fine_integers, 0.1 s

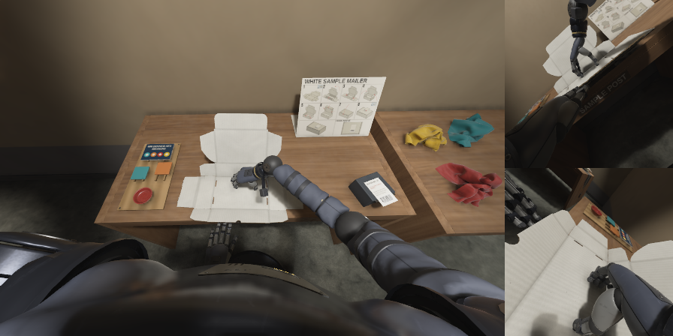R 454 90 17, 3 1 -100, 1 100 1, 74, tips 15 2 124, 20 90 125, 3 92 125, -12 91 121, -28 93 108. L 187 126 -21, 32 2 -95, -94 -8 -32, 29, tips 56 -104 75, 27 -146 95, 4 -150 106, -19 -144 98, -39 -121 87. Base. Head 8 57. Camera 113 10 721, 54 8 -84, 14 -99 0
45411,9005,1673,190,31109,99,7374,1452,228,12417,2013,9005,12515,321,9198,12507,-1235,9120,12147,-2806,9314,10783,18728,12625,-2136,-21280,19509,-3241,2905,5596,-10372,7465,2731,-14565,9455,400,-14989,10649,-1856,-14446,9796,-3926,-12137,8737,0,0,0,1407,10005

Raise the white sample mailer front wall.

44993,7991,-455,198,31364,-452,5895,1857,709,12462,2111,8808,12583,490,7910,12607,-1236,9166,12132,-2803,9321,10803,21968,12984,-125,-21372,19676,-3083,3297,5571,-10412,7479,2759,-14643,9431,352,-15737,9649,-1762,-14526,9754,-3966,-12331,8443,6,0,-1,1413,10002
